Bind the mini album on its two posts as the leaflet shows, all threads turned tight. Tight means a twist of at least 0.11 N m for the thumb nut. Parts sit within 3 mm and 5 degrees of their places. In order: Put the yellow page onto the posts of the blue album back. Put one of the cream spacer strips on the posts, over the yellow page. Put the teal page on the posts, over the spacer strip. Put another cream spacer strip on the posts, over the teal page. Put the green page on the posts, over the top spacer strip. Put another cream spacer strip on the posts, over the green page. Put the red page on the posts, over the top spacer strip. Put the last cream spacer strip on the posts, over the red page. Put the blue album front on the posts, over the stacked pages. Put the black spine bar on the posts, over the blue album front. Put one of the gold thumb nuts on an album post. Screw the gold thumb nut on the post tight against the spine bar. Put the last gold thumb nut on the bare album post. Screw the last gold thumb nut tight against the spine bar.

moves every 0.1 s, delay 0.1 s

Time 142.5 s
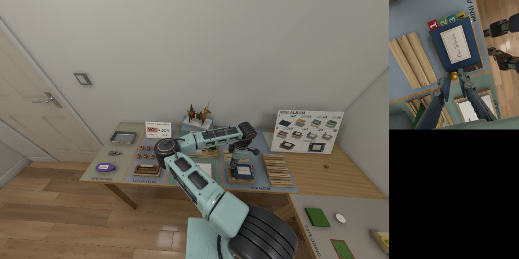C545 R562671351500600500481500402021e480600321

R500501500499555500500e499491501
R500501499499556500500e501490502
R500501499500555501500e501492502
R500501499500554501500e501493502
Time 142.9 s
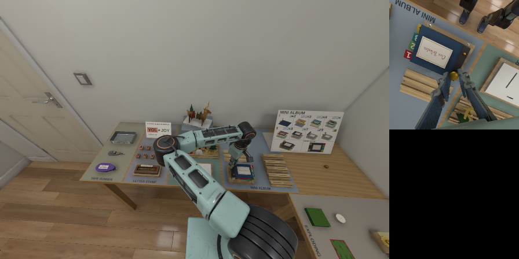C545 R562671352501600500415500447021e480596321

R500501500500555501500e501492502
R499501500500555501500e500492501
R499501500500555501500e501495501
R499501500500554501500
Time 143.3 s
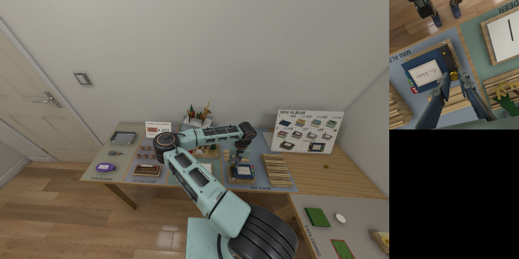C545 R562671351500600500404500527021e480593322

R500501500500555501500e500494501
R499501500500556501500
R499501500500555501500e500493501
R499501501500554501500e501497501
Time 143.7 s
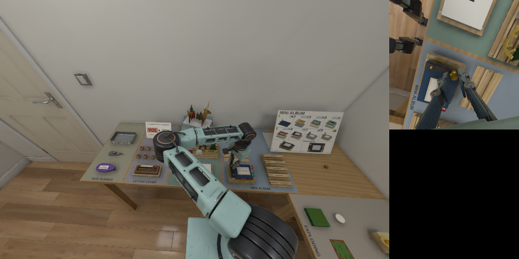C545 R562672351500600500446500584021e480591322

R499501501500554500500e500497500
R499501501500554500500e501494501
R499501501500555501500e500496501
R500501502500555501500
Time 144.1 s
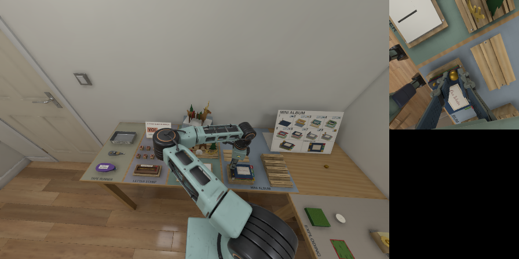C545 R562671351501600500535500594021e480588322

R500501502500554500500e501496501
R500501502500555500500
R500501501500554500500e501496501
R500501501501543500500
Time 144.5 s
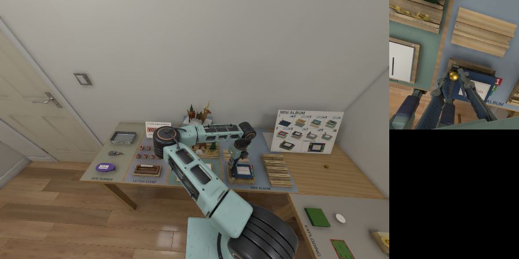C545 R562671351500600499593500537021e481586323

R500501501501532500500e500498500
R500501501500528500500
R500500500500527500500e501501500
R500500500500526500500
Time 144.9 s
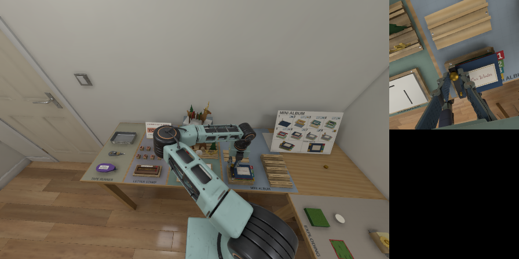C545 R562672351500600500599500483021e481585323

R500500500500525500500
R500500500500516501500
R499500500500506501500
hold
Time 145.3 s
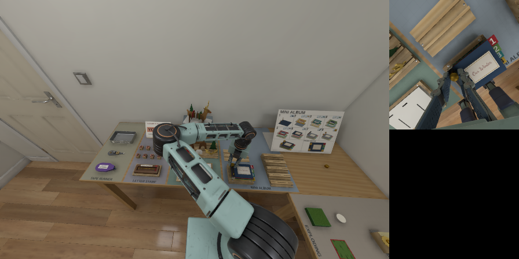C545 R562670352500600500588500453020e481583323

hold
R499501499500501500513
hold
hold
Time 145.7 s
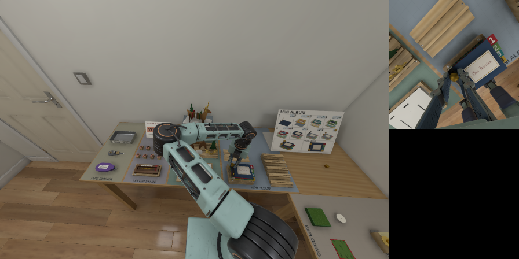C545 R562670352500600500588500452023e481583323

hold
R501499500e499503500
R501493500
R504487500500500500516
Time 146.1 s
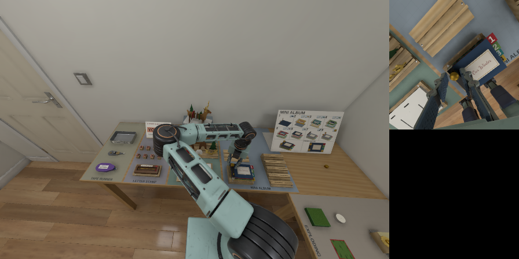C545 R562671351500600500587500451034e481584323

R518483500501501498500
R534482501503503496500e514499512
R547488501504504494500e521505517
R553495501504505493500e527508520
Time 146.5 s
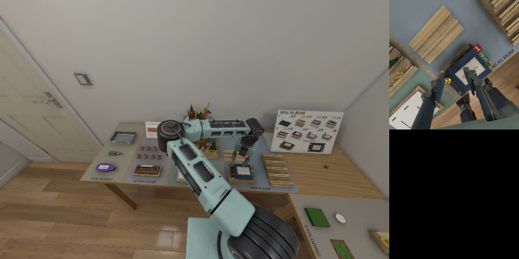C545 R572664352504600503586498449049e484582325

R556498502504506493500e531508521
R555498501504506493500e532506519
R556498501505505492500e532508517
R555497501505505492500e531507515
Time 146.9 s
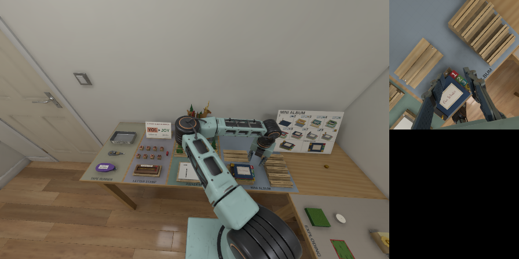C545 R596662353515599508581493441049e498584335

R554498501505506492500e532507514
R555499501505506492500e534507513
R555499500506505492500e535508511
R555499500506505492500
